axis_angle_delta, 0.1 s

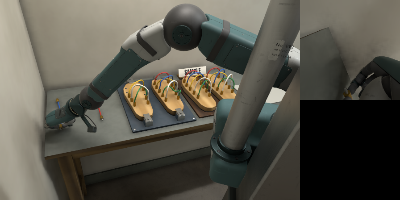R 62 727 3, 40 31 -87, -54 84 5, 1, tips 18 34 106, 19 57 108, 6 44 66. Base. Camera -436 279 612, 77 18 -61, 27 -96 6

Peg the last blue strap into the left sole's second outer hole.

position: 0.0 0.0 2.1; gripper: 0.0; thumb: 0.0 0.4 -0.2; index: 0.1 -0.5 -0.2; middle: 0.0 0.1 -0.2
base: 0.0 0.0 0.0
